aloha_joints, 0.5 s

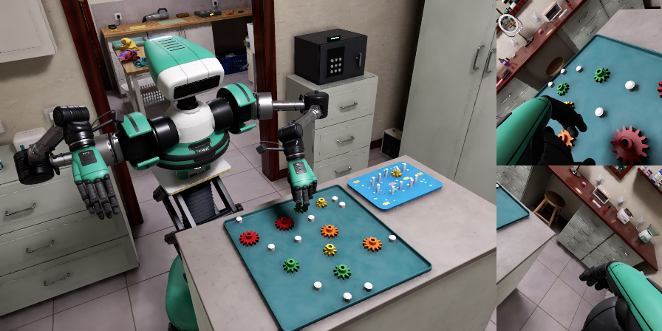R joints 105 100 -51 126 -84 95 -149, 359 -381 1148, 0 -1 -100, 100 -8 0, 96, tips 15 -12 123, 21 106 124, 4 106 125, -13 107 122, -28 104 102. L joints 94 60 -79 123 65 -69 45, 495 131 961, 1 1 -100, -93 37 -1, 36, tips 15 -21 124, 24 -72 125, 6 -72 126, -10 -40 66, -21 -39 60. Torso joints 212. Base. Camera 1177 -467 1665, -72 45 -52, 57 82 -7
[1.641, 1.048, -1.383, 2.154, 1.133, -1.209, 0.779, 0.37, 0.015, -0.021, 0.124, 0.024, -0.072, 0.125, 0.006, -0.072, 0.126, -0.010, -0.040, 0.066, -0.021, -0.039, 0.060, 1.826, 1.750, -0.890, 2.198, -1.462, 1.655, -2.596, 1.00, 0.015, -0.012, 0.123, 0.021, 0.106, 0.124, 0.004, 0.106, 0.125, -0.013, 0.107, 0.122, -0.028, 0.104, 0.102, 0.212, 0.000, 0.000, 0.000]

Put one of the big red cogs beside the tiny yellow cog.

[1.564, 0.971, -1.426, 2.187, 1.022, -1.165, 0.839, 0.37, 0.015, -0.021, 0.124, 0.024, -0.072, 0.125, 0.006, -0.072, 0.126, -0.010, -0.040, 0.066, -0.021, -0.039, 0.060, 1.826, 1.752, -0.891, 2.200, -1.462, 1.652, -2.596, 1.00, 0.015, -0.012, 0.123, 0.021, 0.106, 0.124, 0.004, 0.106, 0.125, -0.013, 0.107, 0.122, -0.028, 0.104, 0.102, 0.213, 0.000, 0.000, 0.000]
